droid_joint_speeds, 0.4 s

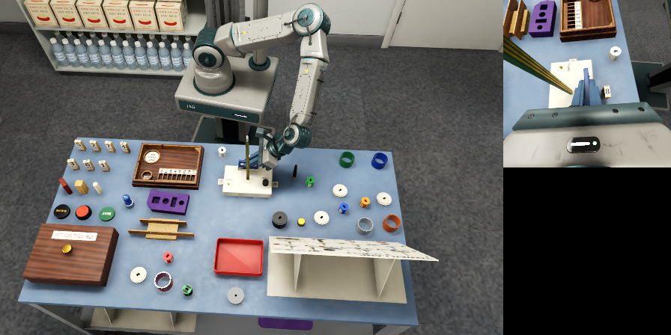R joints -95 61 -61 112 16 57 108, 385 216 76, 12 -67 -73, -98 -18 0, 7. Torso joints 469. Base. Camera 1119 402 1234, -52 -12 -84, -23 97 0

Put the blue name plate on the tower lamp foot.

[0.00, 0.00, 0.02, 0.00, 0.01, -0.01, 0.01, 1.00, 0.000, 0.000, 0.000, 0.000]
